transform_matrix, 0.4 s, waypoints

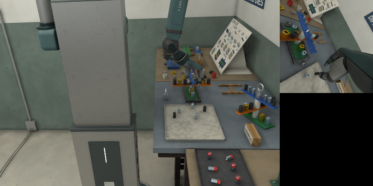R 98 -408 127, -21 -9 -97, 37 -93 0, 11, tips 15 28 124, 15 66 125, 7 43 74. Base. Camera -1009 -222 662, 89 6 -46, 5 -100 -4
matrix: 0.906 0.369 -0.209 0.098 0.359 -0.930 -0.086 -0.408 -0.226 0.003 -0.974 0.127; gripper: 0.011; thumb: 0.015 0.028 0.124; index: 0.015 0.066 0.125; middle: 0.007 0.043 0.074
base: 0.000 0.000 0.000

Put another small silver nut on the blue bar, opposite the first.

matrix: 0.972 0.113 -0.207 -0.003 0.110 -0.994 -0.022 -0.403 -0.208 -0.001 -0.978 0.055; index: 0.015 0.065 0.125
